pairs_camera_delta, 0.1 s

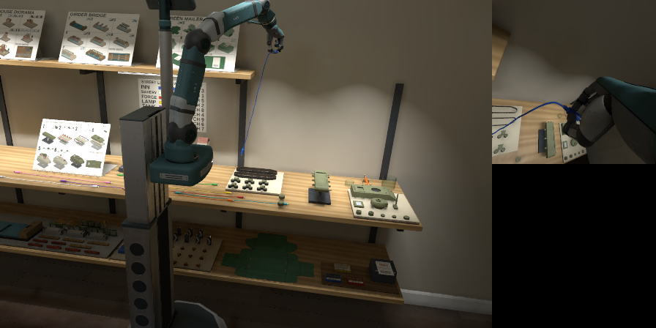R 134 -503 1720, 0 93 38, 73 -26 63, 1, tips 18 35 106, 19 56 108, 6 45 62. Base. Camera 822, 4 -94 -35

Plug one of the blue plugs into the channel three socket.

position x=+1 y=+0 z=+0 grip=-1 thumb thumb_x=+1 thumb_y=+9 thumb_z=-4 index index_x=+2 index_y=-10 index_z=-7 middle middle_x=+0 middle_y=+0 middle_z=+0 | base forward=-63 left=+0 turn_left=+0.0
